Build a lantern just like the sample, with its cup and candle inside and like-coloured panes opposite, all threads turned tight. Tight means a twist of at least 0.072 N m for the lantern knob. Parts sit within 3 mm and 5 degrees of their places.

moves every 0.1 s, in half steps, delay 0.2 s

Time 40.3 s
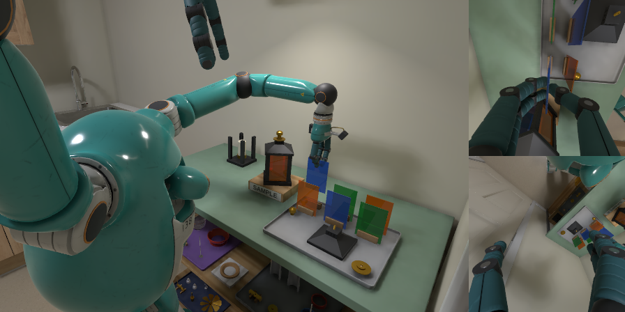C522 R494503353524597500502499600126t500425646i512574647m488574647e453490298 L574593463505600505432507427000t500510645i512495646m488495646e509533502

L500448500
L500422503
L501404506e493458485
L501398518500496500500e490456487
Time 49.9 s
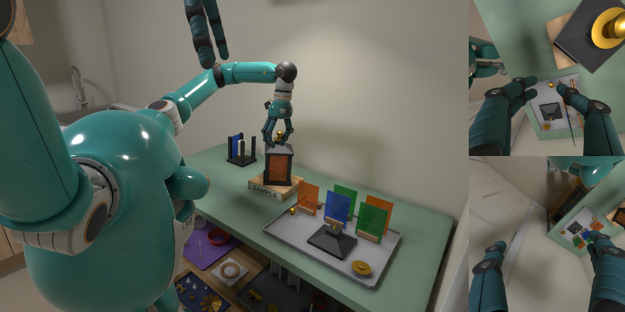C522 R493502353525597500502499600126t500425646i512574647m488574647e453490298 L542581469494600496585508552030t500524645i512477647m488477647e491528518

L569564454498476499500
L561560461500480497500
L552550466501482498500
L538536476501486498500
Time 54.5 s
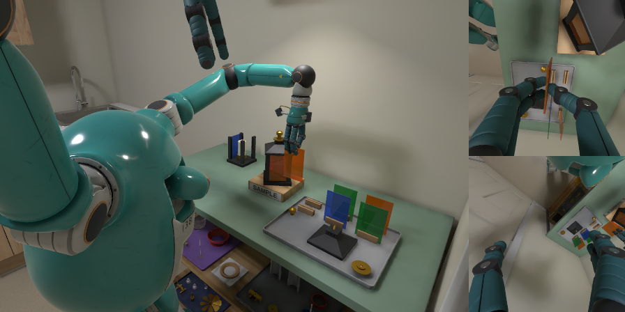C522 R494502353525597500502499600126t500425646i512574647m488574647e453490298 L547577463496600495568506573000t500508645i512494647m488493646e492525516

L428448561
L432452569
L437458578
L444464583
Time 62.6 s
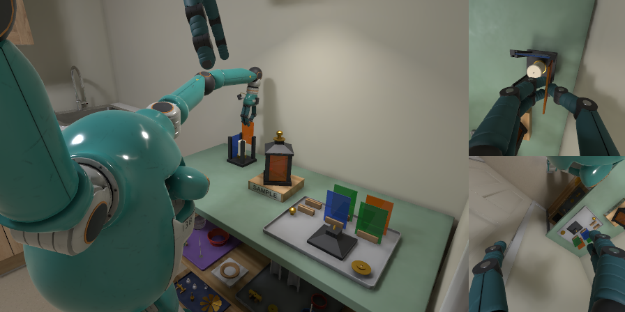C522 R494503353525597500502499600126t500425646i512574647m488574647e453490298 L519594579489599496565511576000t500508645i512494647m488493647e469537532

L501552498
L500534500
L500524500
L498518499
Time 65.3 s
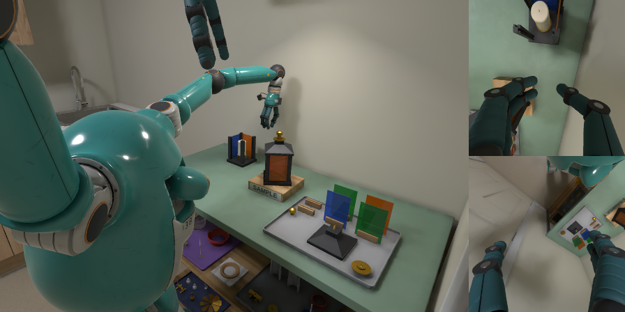C522 R493502353525597500502499600126t500425646i512574647m488574647e454490298 L547584551491600496565509575029t500524646i512477646m488478647e484533525

L562482409
L559486407
L556490404501500498500
L554494403500500497500
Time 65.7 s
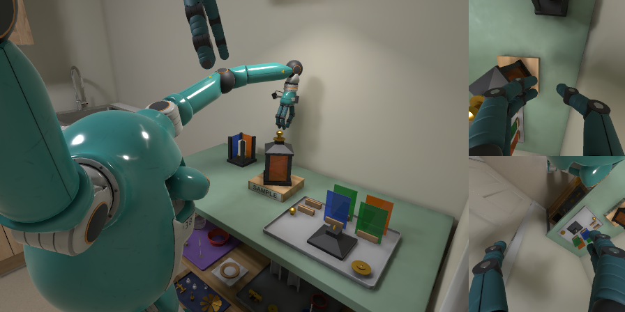C522 R493502353525597500502499600126t500425646i512574647m488574647e453490298 L560579531491600495566509575030t500524646i512477646m488478647e494531517

L550498402
L544502400
L540508398
L537512396500502497500
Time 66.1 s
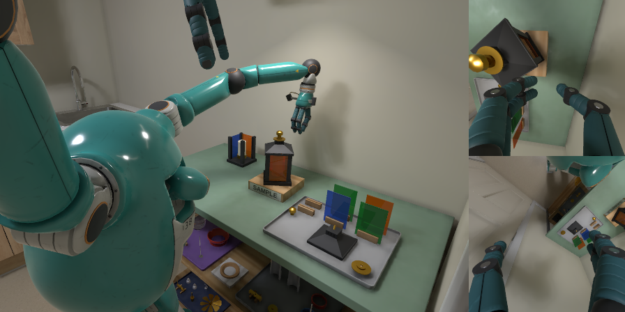C522 R494502353525597500502499600126t500425646i512574647m488574647e454490298 L572578510492600495566509574030t500524646i512477646m488478647e503531509

L533516395
L528520394e530500455
L523526395e529502454
L518528394
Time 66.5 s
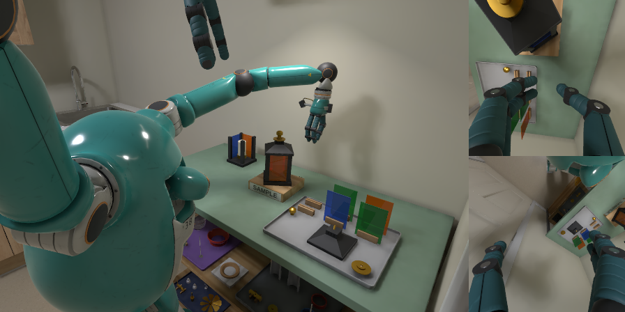C522 R494502353525597500502499600126t500425646i512574647m488574647e454490298 L579581487493600495567508574030t500524646i512477646m488478647e511532499

L514532393500500497500
L512536397
L508540399
L505542399498502499500
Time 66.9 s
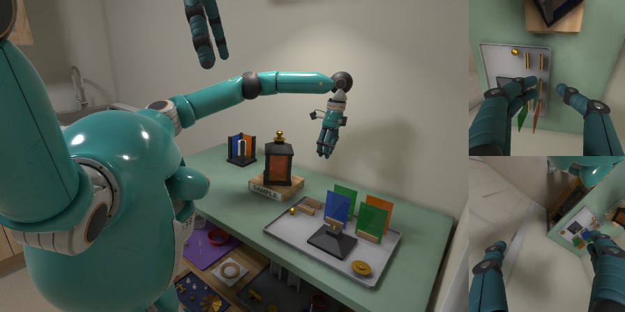C522 R494502353525597500502499600126t500425646i512574647m488574647e453490298 L583588463494600496567507574030t500524646i512477646m488478647e517534489

L502542407
L502538417
L502534440498500499500
L502528464
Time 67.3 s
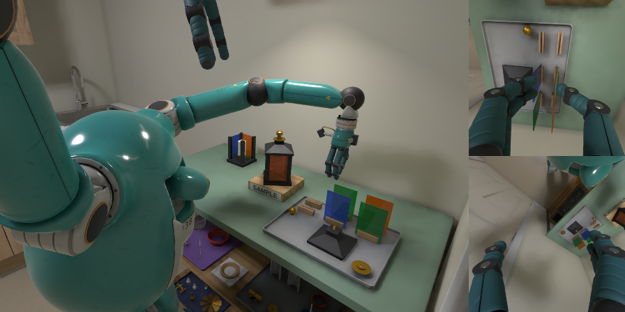C522 R494503353525597500502499600126t500425646i512574647m488574647e453490298 L584597442494600495568507573030t500524646i512477646m488478647e522538479

L501516486
L499504494
hold
L500500500
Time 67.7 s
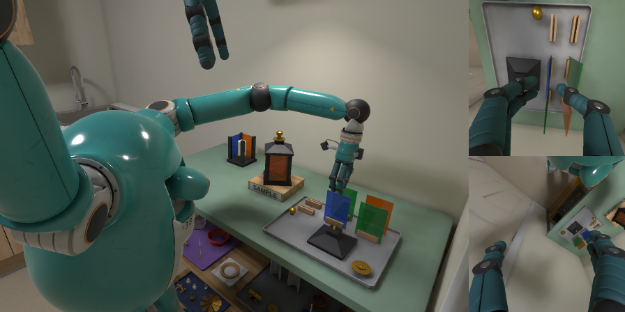C522 R494502353525597500502499600126t500425646i512574647m488574647e453490298 L584601435495600495567507573030t500524646i512477646m488478647e523540476

hold
hold
hold
L499520502501500498500t500495500i500504500m500505500
L498538503502500497500
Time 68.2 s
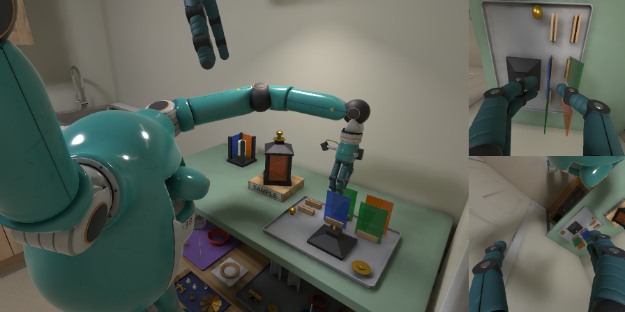C522 R494502353525597500502499600126t500425646i512574647m488574647e453490298 L584601435495600495568507573030t500524646i512477646m488478647e523540476

L499542502t500495500i500504500m500505500
L500532500t500495500i500504500m500506500
L500520500t500495500i500504500m500505500
Lt500495500i500504500m500506500
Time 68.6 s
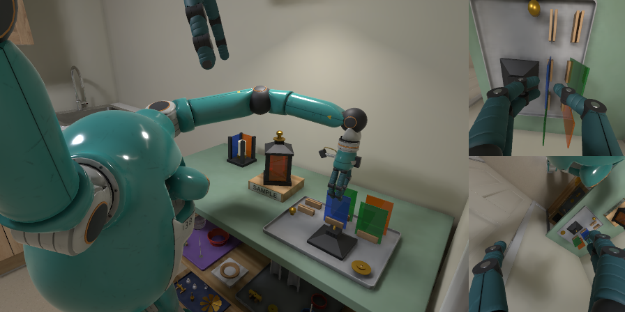C522 R494503353525597500502499600126t500425646i512574647m488574647e453490298 L584609435496600496568506573019t500518646i512482646m488483647e523543477

Lt500495500i500504500m500506500
Lt500495500i500504500m500506500
Lt500495500i500504500m500506500
Lt500495500i500504500m500506500
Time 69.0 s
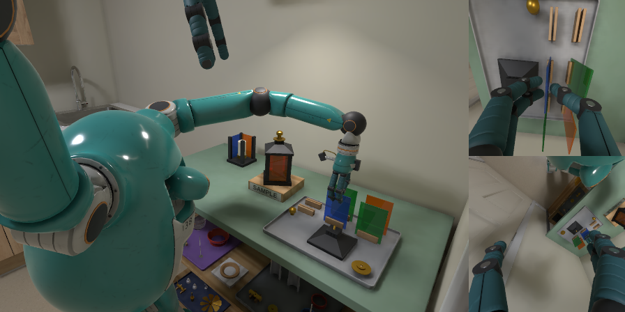C522 R493502353525597500502499600126t500425646i512574647m488574647e453490298 L584610435496600496568506573007t500512646i512486646m488490647e523544477

Lt500499500i500504500m500501499
Li500504500m500501499
Li500504500
Li500505500
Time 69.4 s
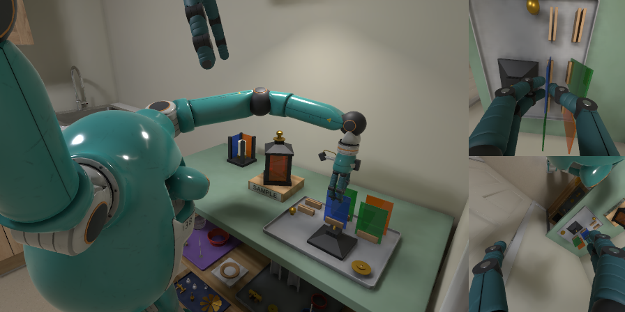C522 R494502353525597500502499600126t500425646i512574647m488574647e453490298 L584610435496600496568506573002t500510646i512491646m488492647e523544477

Lt500496499i500501500m500503499
L500496500t500490496i500505498m500508497
L500482500t500484492i500509495m500512495
L500464500t500484491i500511494m500513494
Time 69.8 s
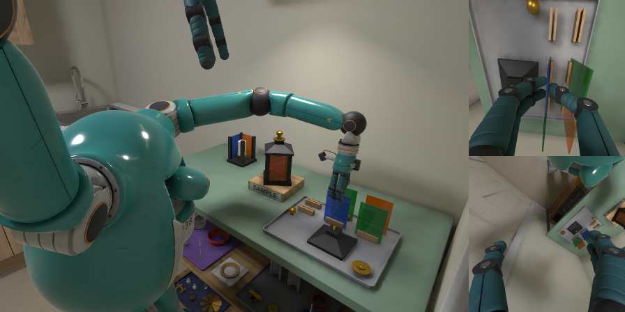C522 R494503353525597500502499600126t500425646i512574647m488574647e453490298 L584610435496600496568506573000t500509646i512492647m488493647e523544477

L500450500t500484492i500512494m500513494
L500442500
L500440500
L500446500
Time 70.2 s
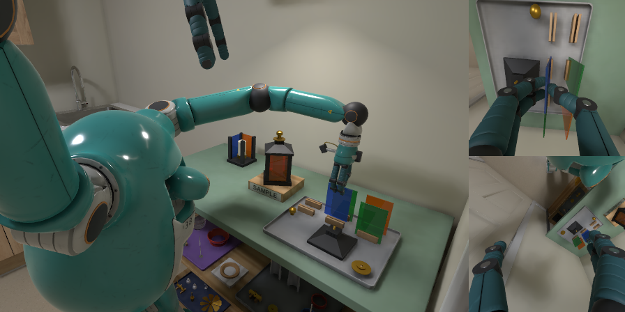C522 R493502353525597500502499600126t500425646i512574647m488574647e453490298 L584600435497600496568506573000t500508645i512493646m488493647e522539477

L501468498
hold
L500500500
hold
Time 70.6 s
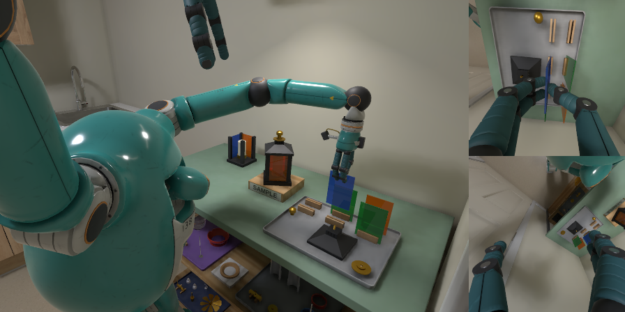C522 R494503353524597500502499600126t500425646i512574647m488574647e453490298 L584593435496600495568506573000t500508645i512493646m488493647e522536476

L499494502
L498474509
L499448522500498500500
L500432547500488500500
L497430572500476500500
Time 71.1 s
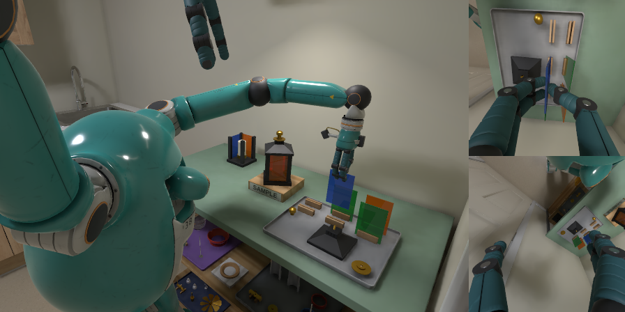C522 R494503353525597500502499600126t500425646i512574647m488574647e453490298 L584589437496600496568506573000t500508645i512493646m488493647e521533477

L495434588499472502500
L493440594499472502500
L490446597502472501500
L486448599502470501500
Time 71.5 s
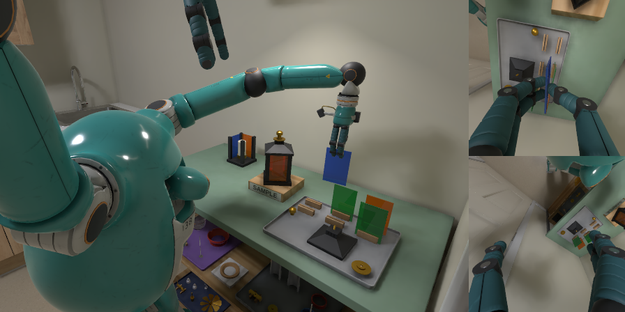C522 R494502353525597500502499600126t500425646i512574647m488574647e453490298 L583574453497600494554507584000t500508645i512493646m488493647e516527485

L484450600500470500500e469474539
L480456602500470500500
L477458602500470500500
L472466601502468501500
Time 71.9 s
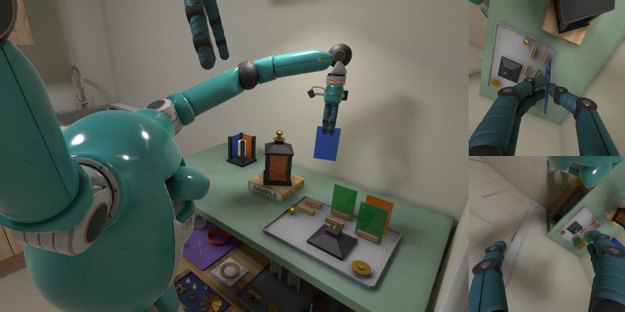C522 R494502353525597500502499600126t500425646i512574647m488574647e453490298 L580563475498600494534507594000t500508645i512493646m488493647e509522495

L468468601502468501500
L462472601500468500500
L458480601500466500500
L454486600502466501500
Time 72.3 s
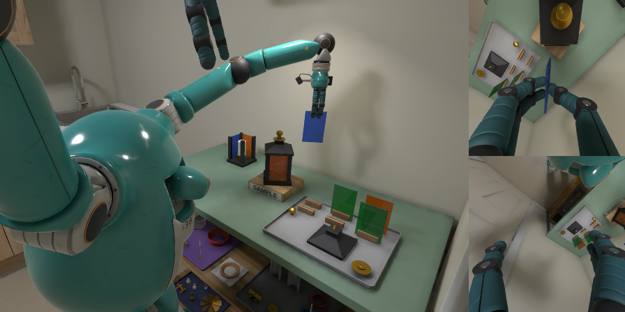C522 R494503353524597500502499600126t500425646i512574647m488574647e453490298 L574555497499600493511507599000t500508645i512493646m488493647e502520504

L449494599502466501500
L443500597500466500500
L438508594500466500500
L436514590500466500500
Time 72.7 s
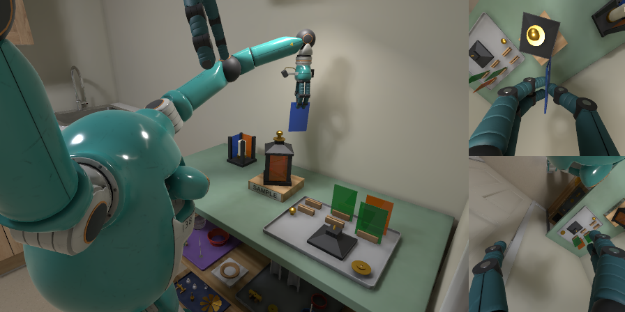C522 R494503353525597500502499600126t500425646i512574647m488574647e453490298 L563553519501600493485507599000t500508645i512493646m488493647e491520514

L433522585500468500500
L429528579500468500500
L426534577502470501500
L424538573500470500500
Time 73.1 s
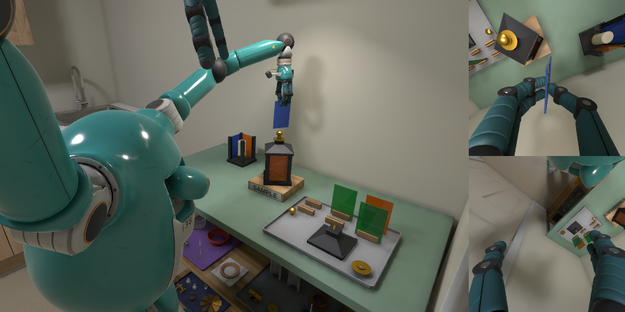C522 R494502353525597500502499600126t500425646i512574647m488574647e453490298 L549557538503600493461507592000t500508645i512493646m488493647e477524525

L423544567500470500500
L424546563500472500500
L430544555500476500500t500486493m500514493
L438538546500478500500
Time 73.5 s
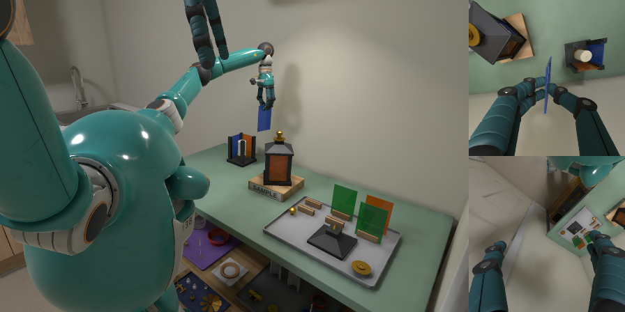C522 R494502353525597500502499600126t500425646i512574647m488574647e453490298 L532566554504600494441507580000t500508645i512493646m488493647e461528532

L454528536500484500500
L468520523500490500500
L484510511500494500500
hold
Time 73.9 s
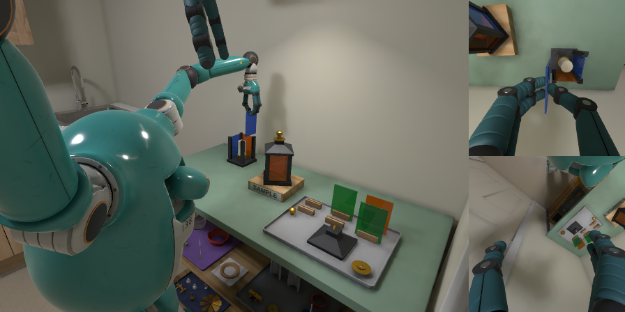C522 R493502353525597500502499600126t500425646i512574647m488574647e453490298 L520574564505600495430507571000t500508645i512493646m488494646e451531534

hold
hold
hold
hold
hold
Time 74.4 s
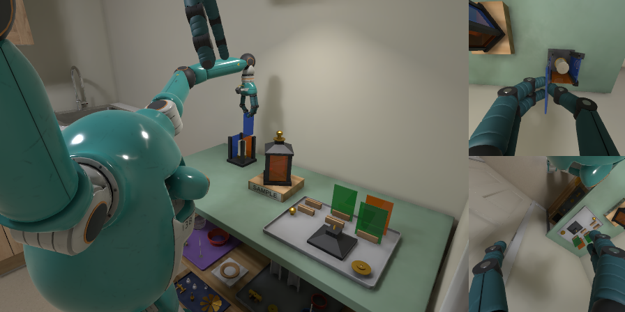C522 R494502353525597500502499600126t500425646i512574647m488574647e453490298 L519574564505600495429507570000t500508645i512493646m488494646e450531534

L500502500498502499500
L499506502496502495500
L498510503498502496500
L499510502498502499500
L500512500
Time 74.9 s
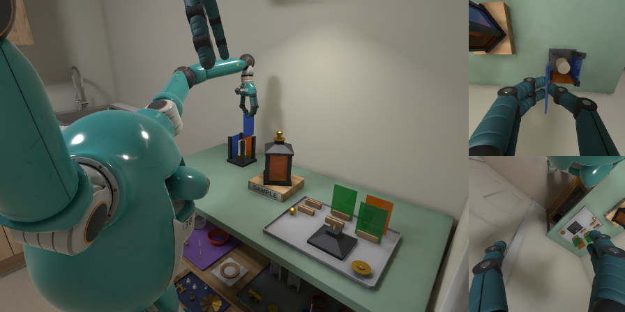C522 R494502353525597500502499600126t500425646i512574647m488574647e453490298 L519576565507600493430510570000t500508645i512493646m488494646e449531534

L501514498
L500514500
L500514500
hold
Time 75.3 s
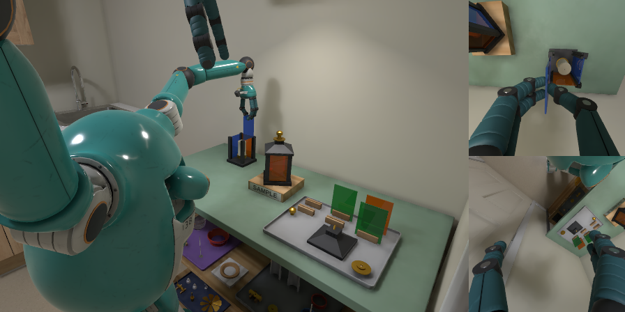C522 R494503353525597500502499600126t500425646i512574647m488574647e453490298 L519579565507599493430510571000t500508645i512493646m488494646e449531534

L500502500
hold
hold
L498524499
L498552499
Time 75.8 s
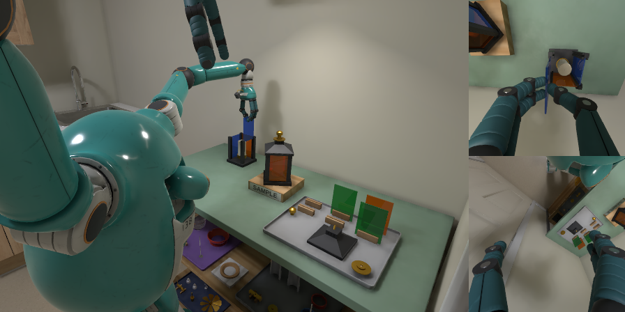C522 R494502353525597500502499600126t500425646i512574647m488574647e453490298 L519580565507599493430510571000t500508645i512493646m488494646e449531534

L499572502
L499580502
L498578499
L498570499
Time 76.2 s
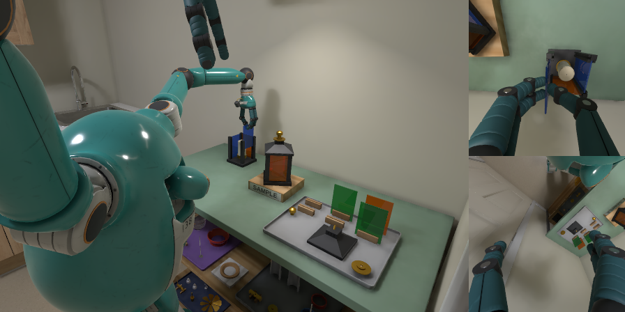C522 R494503353525597500502499600126t500425646i512574647m488574647e453490298 L519594565507600493430510571000t500508645i512493646m488494646e448532535

L497552500
L498536499i500513494m500513494
L498524499
L500518500
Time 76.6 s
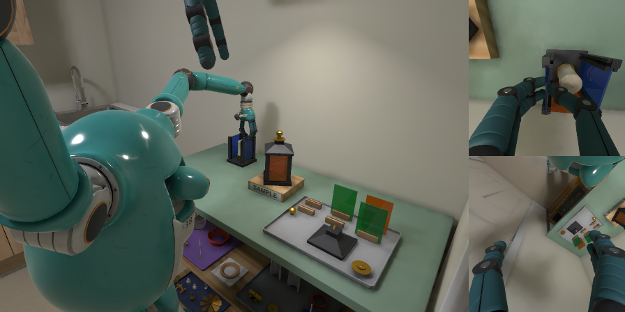C522 R494502353525597500502499600126t500425646i512574647m488574647e453490298 L519606565507600493430510571000t500508645i512493646m488494646e449533535

hold
L497506500
hold
hold
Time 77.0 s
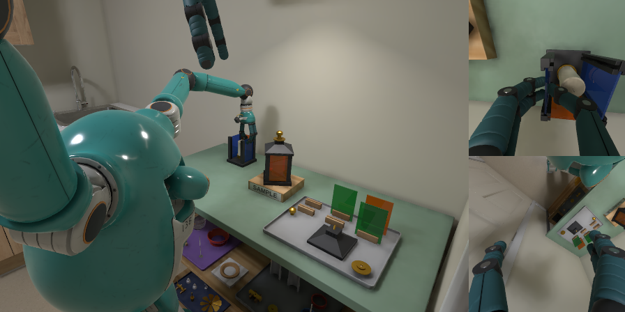C522 R493503353525597500502499600126t500425646i512574647m488574647e453490298 L519608565508599493430510571000t500508645i512493646m488494646e450533535

Lt500489496i500510496m500510496
L500504500t500496499i500503499m500504499
L500502500t500501500i500499500m500499500
Lt500502500i500498500m500498500
L497502500t500503500i500497500m500497500
L499496502t500504500i500496500m500496500
L500470500t500512500i500488500m500488500
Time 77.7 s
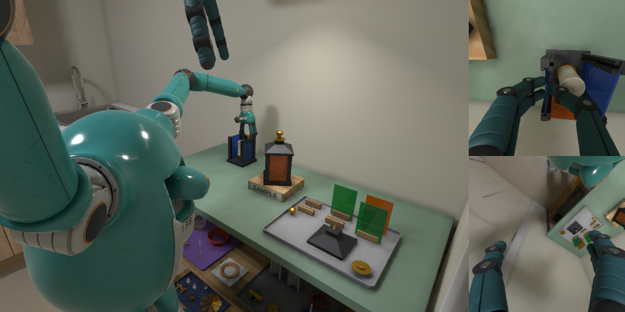C522 R494503353524597500502499600126t500425646i512574647m488574647e453490298 L519608565507600493430510571002t500510646i512491646m488491647e450533535

L507448498t500512500i500488500m500487500
L532442484500510500500m500490500
L561450468500520500500
L582460456500528500500
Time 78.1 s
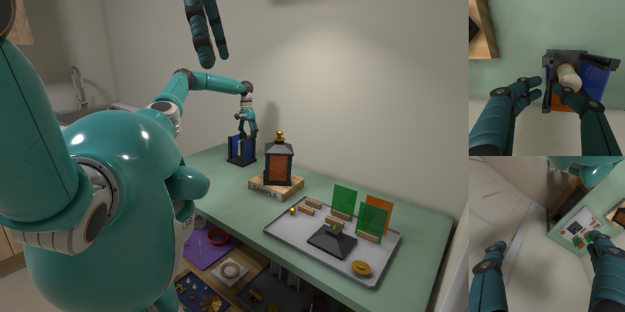C522 R493502353525597500502499600126t500425646i512574647m488574647e453490298 L520601564507599493430510571024t500521646i512480646m488480647e450532535

L590470449502532501500
L590476445502532501500
L588480441500532500500
L586482437500534500500
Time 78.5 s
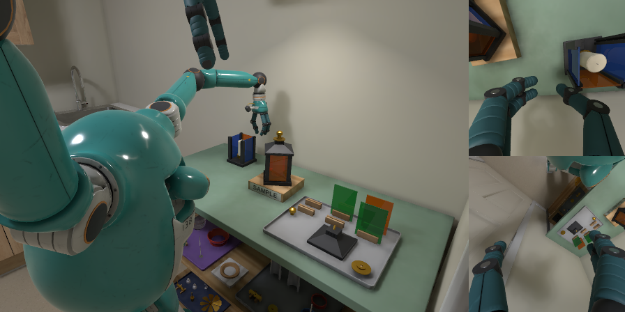C522 R494503353525597500502499600126t500425646i512574647m488574647e453490298 L537592554505600492448509585029t500523646i512477646m488477647e466532532

L584484433500534500500e582494463
L582488429500536500500
L580490425502536501500
L573494422502536501500
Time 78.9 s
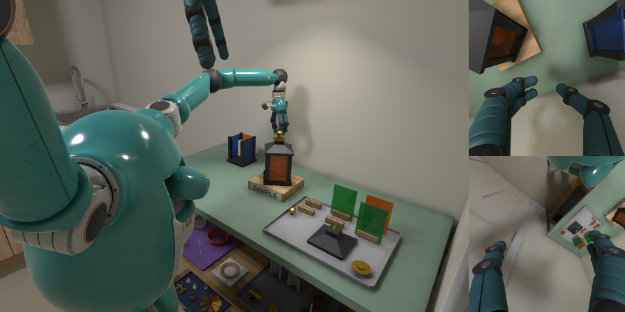C522 R494503353525597500502499600126t500425646i512574647m488574647e453490298 L556588540503600491471510595029t500523646i512477646m488477647e484532524

L569498417501536498500
L564502413501536498500
L559506410500536500500
L551510404500536500500
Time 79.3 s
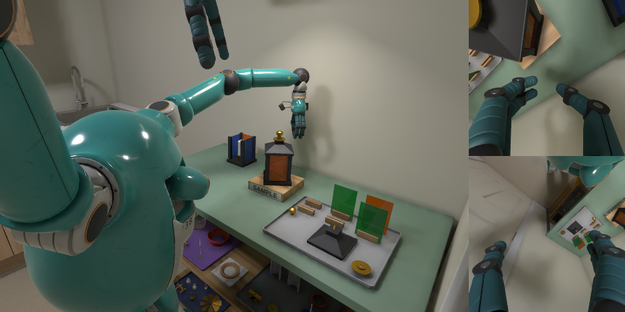C522 R493502353525597500502499600126t500425646i512574647m488574647e453490298 L572587522500600492498508600029t500523646i512477646m488477647e500533513

L542516402500534500500
L534520401501532498500
L528524399501532498500
L520528395500532500500
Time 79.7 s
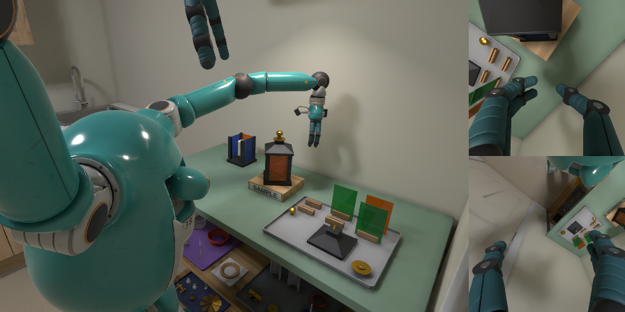C522 R494502353525597500502499600126t500425646i512574647m488574647e453490298 L582590501498600492524508597029t500523646i512477646m488477647e510535502

L515530399500532500500
L509530407500528500500
L507526420498524499500
L504520441498518499500
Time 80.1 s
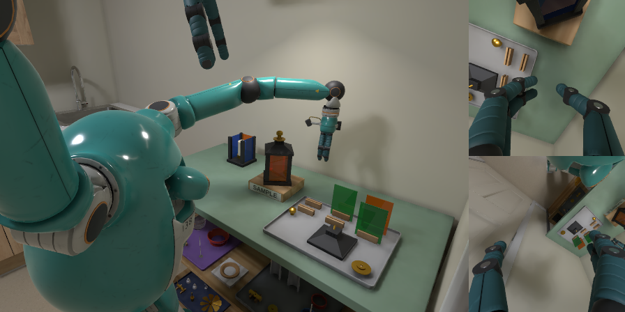C522 R494503353525597500502499600126t500425646i512574647m488574647e453490298 L586596479496600494547507588029t500523646i512477646m488477647e515538494

L501514461500512500500
L500508480
hold
hold
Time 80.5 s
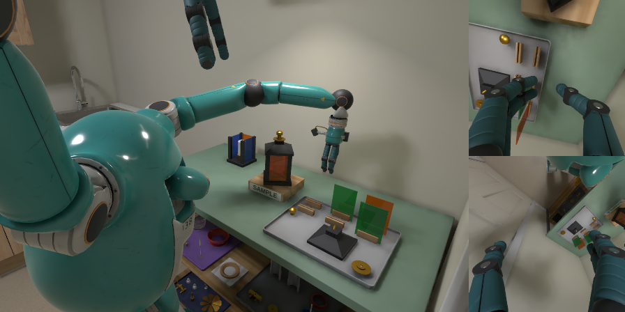C522 R494502353525597500502499600126t500425646i512574647m488574647e453490298 L587600467496600494557507582029t500523646i512477646m488477647e517539490

hold
hold
B501499499
B506495494
B515487484
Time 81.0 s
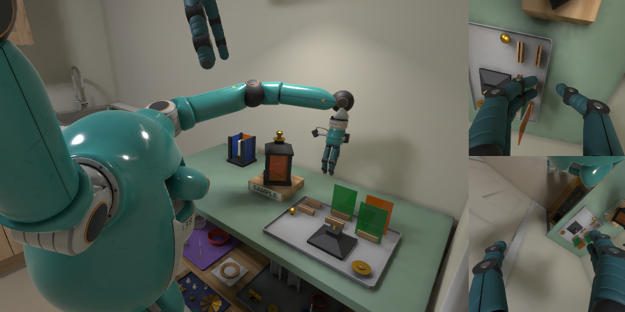C522 R494502353525597500502499600126t500425646i512574647m488574647e453490298 L587600467496600494557507582029t500523646i512477646m488477647e518539490

B525479474
B532473467
B533472466
B529475469
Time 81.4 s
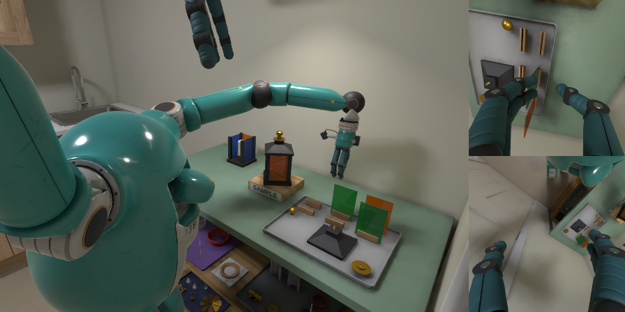C522 R498502344525597499508499600126t500425646i512574647m488574647e456490289 L598600452496600494562507578029t500523646i512477646m488477647e533539476

B521482477
B510491489
hold
hold
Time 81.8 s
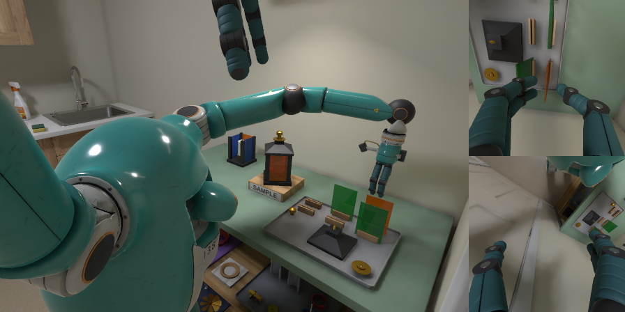C522 R505503327524597497516499599126t500425646i512574647m488574647e457490279 L613600426495600495568507573029t500523646i512477646m488477647e548539460

hold
hold
hold
hold
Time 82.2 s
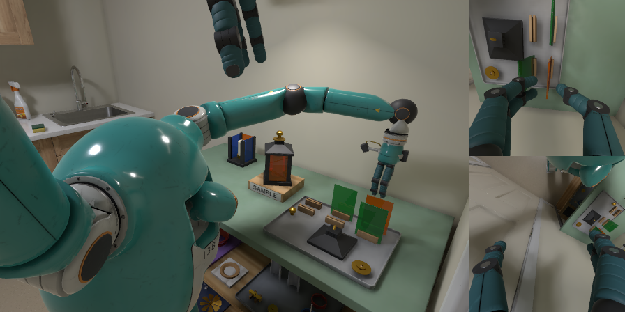C522 R504502329524597497516499599126t500425646i512574647m488574647e457490279 L612600428495600494568507573029t500523646i512477646m488477647e547539461

hold
hold
hold
L500522500503500499500t500498500i500501500m500502500
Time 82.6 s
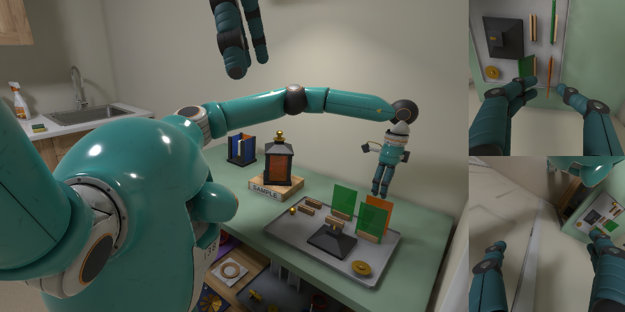C522 R504502328524597497516499599126t500425646i512574647m488574647e457490279 L613600428495600495568507573029t500523646i512477646m488477647e547539461

L500544500504498497500t500495500i500505500m500506500
L497548501t500495500
L499536502t500495500i500505500m500506500
L500520500t500495500i500505500m500506500
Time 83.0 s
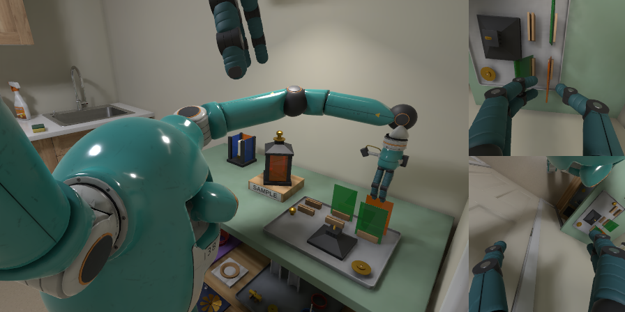C522 R505503328524597497516499599126t500425646i512574647m488574647e457490279 L613606427496600496567505574023t500520646i512480646m488481647e547542462

L501506498t500495500i500505500m500506500
Lt500495500i500505500m500506500
Lt500495500i500505500m500506500
Lt500495500i500505500m500506500
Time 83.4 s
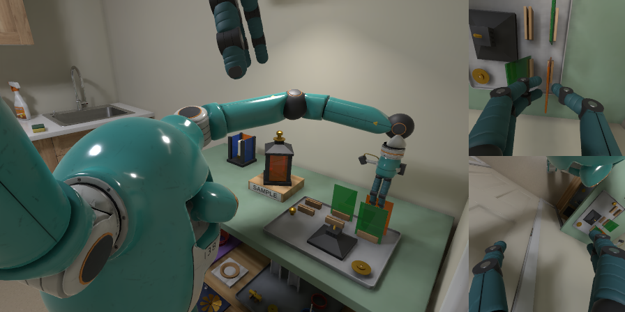C522 R504502328524597497516499599126t500425646i512574647m488574647e457490279 L613610428496600496567505574011t500514646i512485646m488487647e548543462

Lt500495500i500505500m500506500
Lt500495500i500505500
Lt500500499i500505500m500501499
Lt500496498i500502499m500505498
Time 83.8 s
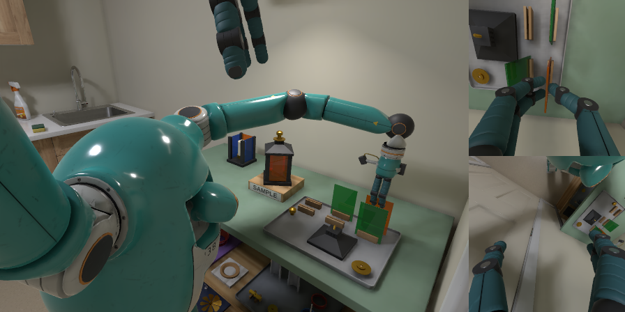C522 R504502328524597497516499599126t500425646i512574647m488574647e457490279 L613610428496600496567505574001t500510646i512491647m488492648e548543462

Lt500490495i500505497m500510496
Lt500483492i500509495m500513494
L500498500t500483491i500510495m500514493
L500482500
L500464500t500484492i500510495
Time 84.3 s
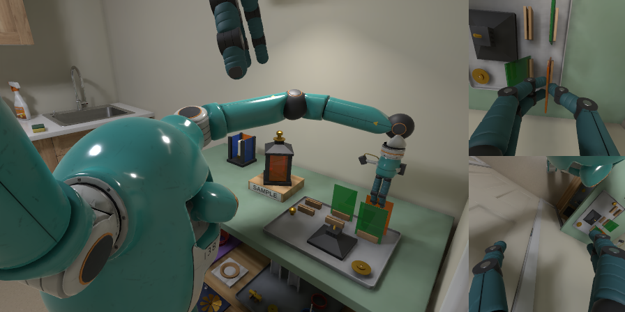C522 R505503328524597497516499599126t500425646i512574647m488574647e457490279 L613610428496600496567505574000t500508645i512493646m488494647e548543462

L500448500
L500442500
L500440500
L500446500
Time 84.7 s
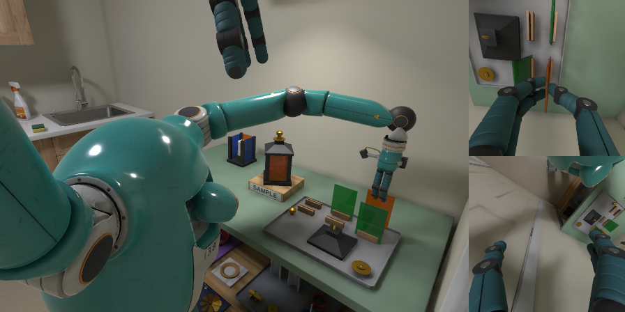C522 R504502328524597497516499599126t500425646i512574647m488574647e457490279 L613601428496600496567505574000t500508645i512493646m488494647e547539461

L500468500
L501490498
hold
hold
